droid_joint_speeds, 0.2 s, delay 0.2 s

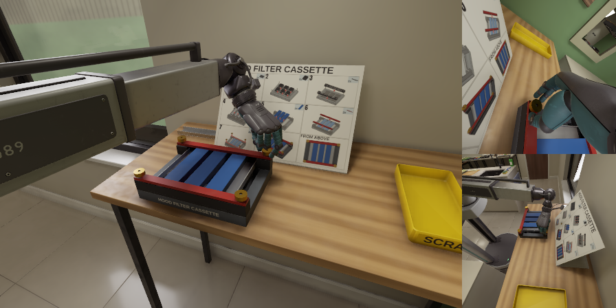R joints 24 86 225 -36 -95 104, 635 -390 86, 2 -1 -100, -63 -78 0, 31, tips 15 24 122, 24 71 123, 6 70 123, -9 32 79, -18 32 70. Torso joints 710. Base. Camera 32 -383 425, 85 13 -50, 12 -99 -6

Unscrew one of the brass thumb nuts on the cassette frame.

[0.01, 0.00, 0.007, 0.03, -0.01, 0.00, 0.78, 0.005, -0.004, 0.000, 0.000, -0.015, 0.000, 0.000, 0.004, 0.000, 0.000, 0.000, 0.000, 0.000, 0.000, 0.000, 0.000, 0.000, 0.000, 0.00]
